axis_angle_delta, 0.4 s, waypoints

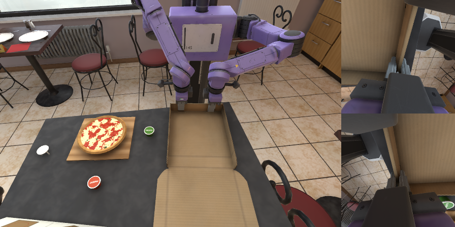R 459 -105 882, -14 0 -99, 99 0 -14, 12. L 458 35 873, -13 0 -99, -99 0 13, 15. Base. Camera 1059 -121 1455, -69 -4 -72, -3 100 -3

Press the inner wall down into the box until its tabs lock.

right position: 0.1 -0.1 -1.1; rotation: -0.04 0.95 0.32 1.2; gripper: 0.7
left position: 0.3 -0.1 -0.3; rotation: -0.08 0.94 0.34 1.6; gripper: 2.8
base: 0.0 0.0 0.0
